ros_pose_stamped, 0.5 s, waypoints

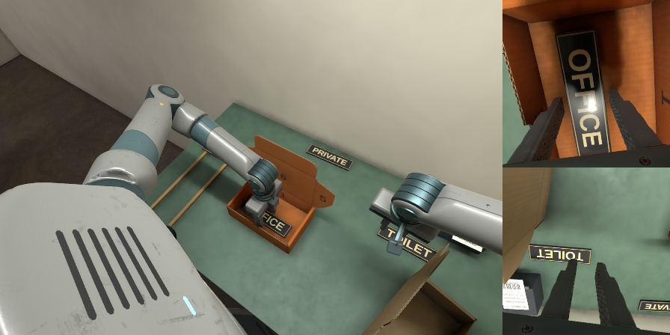R 558 -59 223, 23 4 -97, -15 99 0, 26. L 410 260 24, 0 0 -100, 98 21 0, 63. Base. Camera 143 -93 946, 32 48 -81, 75 -66 -9
right_pose: {position: {x: 0.5581, y: -0.0590, z: 0.2226}, orientation: {x: -0.075, y: 0.990, z: 0.010, w: 0.119}}
right_gripper: {position: 0.0259}
left_pose: {position: {x: 0.4098, y: 0.2599, z: 0.0235}, orientation: {x: -0.630, y: -0.776, z: 0.001, w: 0.001}}
left_gripper: {position: 0.0631}
base: {forward: 0.0000, left: 0.0000, turn_left: 0.000}

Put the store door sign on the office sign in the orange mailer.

right_pose: {position: {x: 0.5580, y: -0.0589, z: 0.2227}, orientation: {x: -0.075, y: 0.990, z: 0.011, w: 0.119}}
left_pose: {position: {x: 0.4092, y: 0.2631, z: 0.0973}, orientation: {x: -0.630, y: -0.777, z: 0.001, w: 0.001}}
left_gripper: {position: 0.0661}
base: {forward: 0.0001, left: -0.0001, turn_left: 0.000}
